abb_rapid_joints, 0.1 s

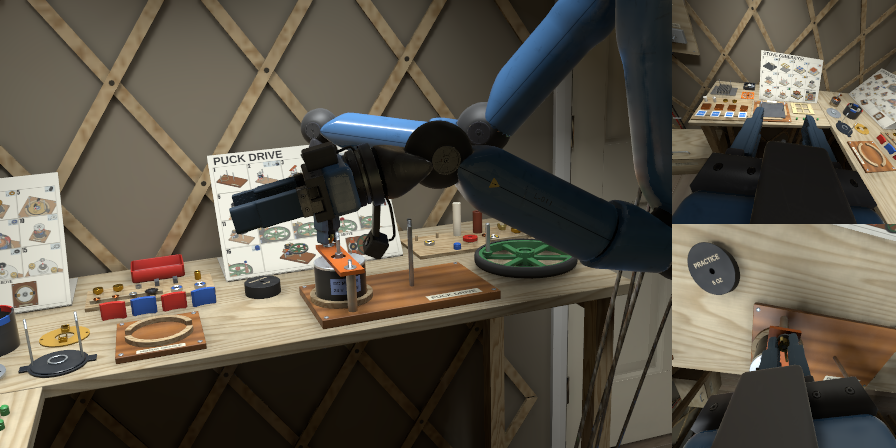R joints 2 34 65 0 -98 32, 630 -231 123, 0 0 -100, -56 -83 0, 16. L joints 25 -17 137 0 -42 0, 481 403 344, 89 41 -20, 42 -91 0, 56. Torso joints 796. Base. Camera 119 1093 531, 34 -91 -26, -94 -33 -7
T_ROB_R: MoveAbsJ [1.7,33.6,64.5,0.1,-98.2,32.5], vmax, fine, tool0;
T_ROB_R: g_MoveTo 15.7;
T_ROB_L: MoveAbsJ [25.0,-16.8,136.9,0.0,-41.6,-0.2], vmax, fine, tool0;
T_ROB_L: g_MoveTo 56.0;
Set_torso [795.7];
Set_base [0.0,0.0,0.0];

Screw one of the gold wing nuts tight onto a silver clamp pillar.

T_ROB_R: MoveAbsJ [1.8,33.4,64.3,0.1,-97.8,57.1], vmax, fine, tool0;
T_ROB_R: g_MoveTo 0.0;
T_ROB_L: MoveAbsJ [24.8,-16.7,136.8,-0.2,-41.7,-0.1], vmax, fine, tool0;
Set_base [-0.1,0.0,0.0];
